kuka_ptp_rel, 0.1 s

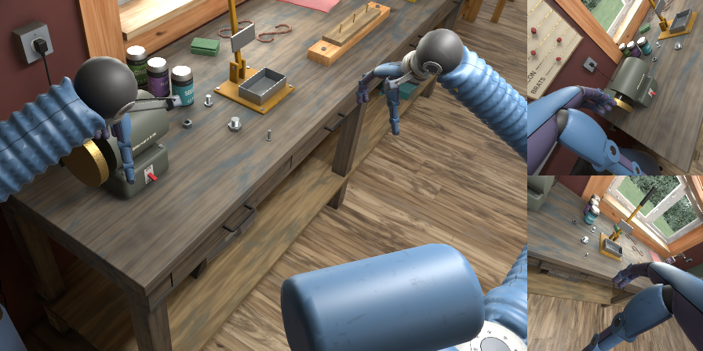R joints 94 71 -48 119 -100 98 -137, 600 -424 270, 0 0 -100, 100 -1 0, 116, tips 15 -25 140, 24 106 142, 6 107 142, -9 31 71. L joints 124 48 -78 117 86 -97 68, 612 164 332, 0 -2 -100, -100 0 0, 116, tips 15 27 139, 23 -111 142, 6 -111 142, -10 -112 137. Torso joints 244. Camera -115 274 964, 63 -36 -69, -44 -90 6

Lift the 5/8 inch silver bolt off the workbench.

R: PTP_REL {A1 -0.18, A2 -1.94, A3 -0.75, A4 -1.13, A5 -2.39, A6 -0.30, A7 0.77}
R: GRIP(97.6)
R: SET_thumb({thumb_x 0.0, thumb_y 4.1, thumb_z 0.7})
R: SET_index({index_x 0.0, index_y -4.0, index_z 0.0})
R: SET_middle({middle_x 0.0, middle_y -3.0, middle_z 0.0})
L: PTP_REL {A1 -0.57, A2 0.18, A3 0.44, A4 -0.22, A5 0.14, A6 1.06, A7 0.87}
